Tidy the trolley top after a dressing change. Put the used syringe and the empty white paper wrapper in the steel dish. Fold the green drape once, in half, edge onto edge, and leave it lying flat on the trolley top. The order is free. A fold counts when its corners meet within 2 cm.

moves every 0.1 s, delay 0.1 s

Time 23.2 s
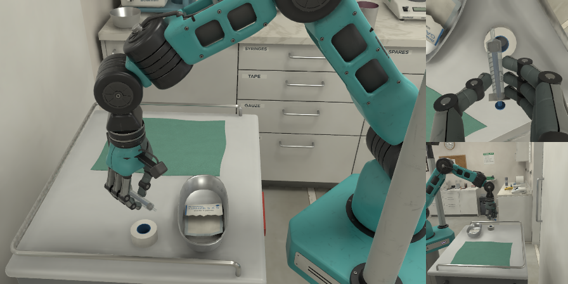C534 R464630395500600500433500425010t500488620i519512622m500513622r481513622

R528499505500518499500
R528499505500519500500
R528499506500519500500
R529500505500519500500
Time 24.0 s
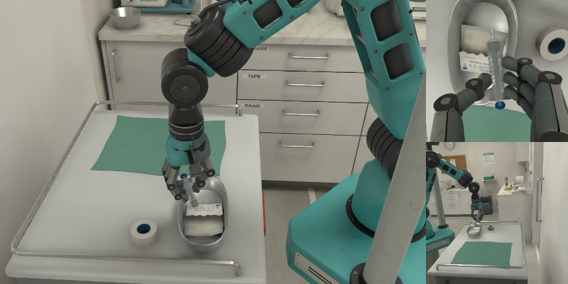C534 R490631400500600500403500476010t500488620i519512622m500513622r481513622

R510517502501513500500
R505513501500510500500
R501507500
R500503500
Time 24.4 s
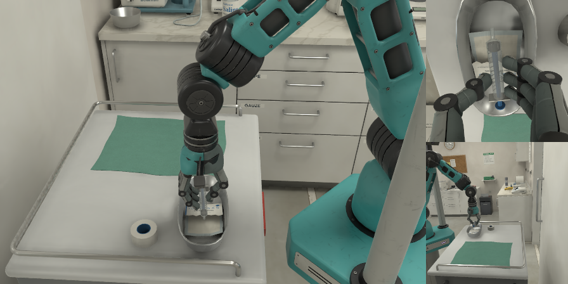C534 R495637401500600500400500496010t500488620i519512622m500513622r481513622

hold
R500500500
R500501499
R500508497
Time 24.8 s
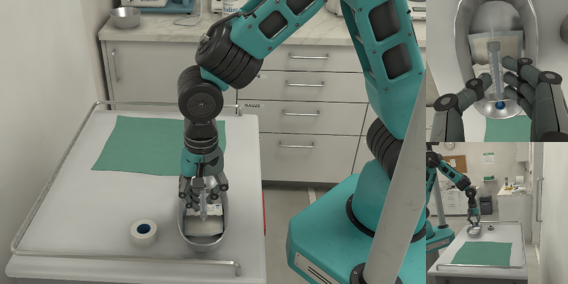C534 R495638401500600500400500497010t500488620i519512622m500513622r481513622

R500515495
R500518494
R500516495
R500510497
